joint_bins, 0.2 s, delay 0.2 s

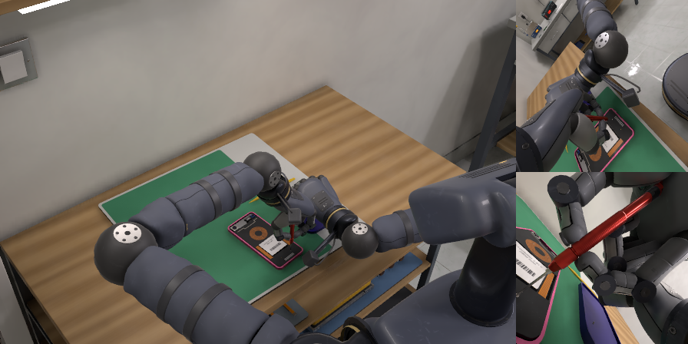R joints 65 28 -93 109 -24 -74 80, 608 -22 835, 77 -5 -64, 62 31 73, 0, tips 35 65 102, 21 42 64, 5 40 64, -10 38 59, -22 38 55. L joints 97 36 -100 104 101 -56 -20, 485 52 848, 3 17 -99, -10 98 16, 0, tips 18 -37 106, 19 -57 108, 7 -45 62, -10 -43 56, -22 -42 51. Torso joints 560. Base. Camera -283 470 1796, 69 -31 -66, -39 -92 2

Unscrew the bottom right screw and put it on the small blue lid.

128 128 128 128 128 128 128 0 128 128 128 128 128 128 128 128 128 128 128 128 128 128 128 128 128 128 128 128 128 128 0 128 128 128 128 128 128 128 128 128 128 128 128 128 128 128 128 128 128 128
